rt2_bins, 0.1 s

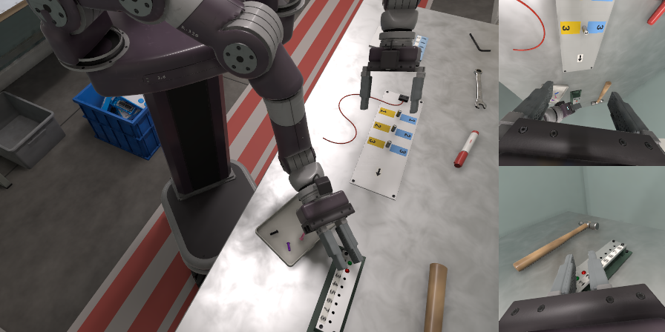R 552 96 72, 97 -4 -25, -4 -100 3, 24. L 318 348 152, 56 -29 -78, 77 54 35, 94. Camera 674 -161 691, -52 25 -82, 44 90 -1

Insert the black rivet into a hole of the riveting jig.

0 123 126 131 114 150 138 191 128 128 128 128 128 128 0
